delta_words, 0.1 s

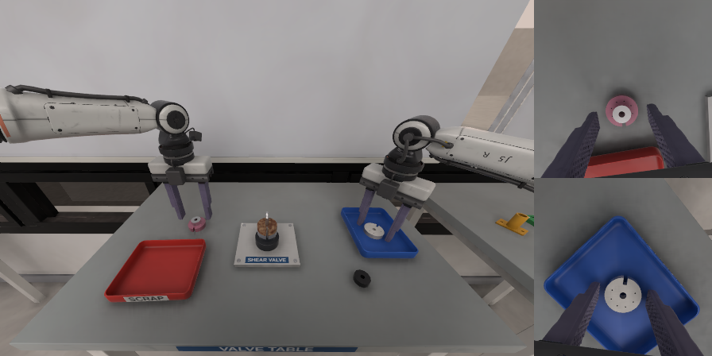R 291 361 344, 0 100 0, 63 0 -77, 63. L -200 338 374, 0 100 0, 100 0 -1, 65. Base. Camera 384, 0 51 86, 100 0 0

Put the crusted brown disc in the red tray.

R down 2 tipaway 0 close 40 L right 16 up 26 near 5 tipaway 0 B500500500
